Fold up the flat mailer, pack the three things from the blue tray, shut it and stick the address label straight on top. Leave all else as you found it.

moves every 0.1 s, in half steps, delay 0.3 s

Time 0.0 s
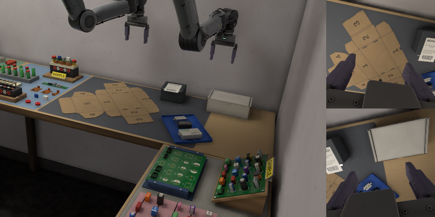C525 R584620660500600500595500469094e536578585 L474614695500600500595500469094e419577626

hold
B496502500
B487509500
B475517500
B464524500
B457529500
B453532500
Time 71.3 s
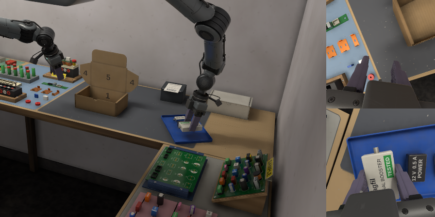C525 R544669579479598494475500597053e549548529 L389648632512593536561521424045e305572574

R413484552500588500500e492512489
R409496552500588500500
R407500555500588502500
R409502552500588502500
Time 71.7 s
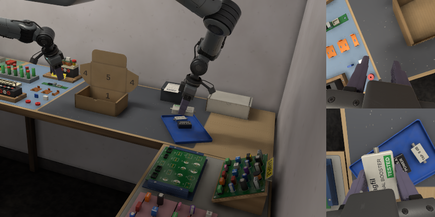C525 R530657587479597507531500595053e550546522 L389648632512593536561521424045e305572574

R409500552500588500500
R411500550500588500500
R409500552500588500500
R409500550500588500500
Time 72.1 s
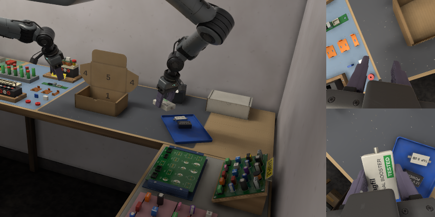C525 R509657599488597519584500555053e543557524 L389648632512593536561522424045e305572574

R409500552500584500500
R408502548500560500500
R408500546500532500500
R408500546e433530555
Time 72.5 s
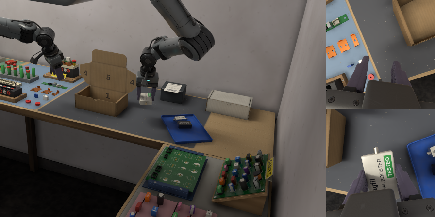C525 R489657610502597523600500491053e526574531 L389648632512593536561522424045e305572574

R406502545500502500500e440520560
R406504545
R405504543
R405502541
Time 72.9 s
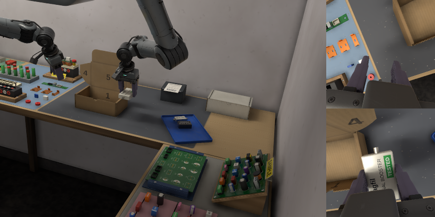C525 R468658620507597521595500469053e510582543 L389648632512593536561522424045e305572574

R405502543
R403504543
R407504540
R426502532e447486549
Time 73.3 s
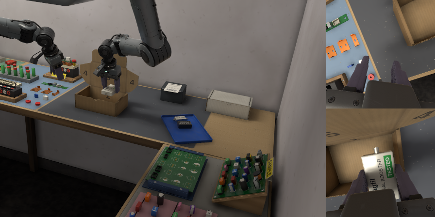C525 R447659630507597521595500469053e495584555 L389648632512593536561522424045e305572574

R449500522
R476500512
R490500503
hold
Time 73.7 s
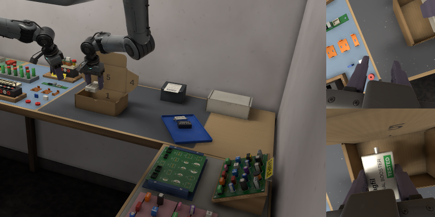C525 R429660638507597521595500469053e482581566 L389648632512593536561522424045e305572574

R500498500
hold
hold
R503524504
